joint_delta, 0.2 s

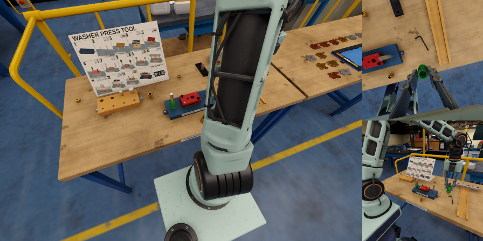R joints 11 22 -44 101 17 63 -60, 358 -334 193, 1 -1 -100, 0 -100 1, 31. Torso joints 383. Base. Camera -16 111 625, 50 -18 -85, -34 -94 0

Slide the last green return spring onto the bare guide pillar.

R433467503513473512579491
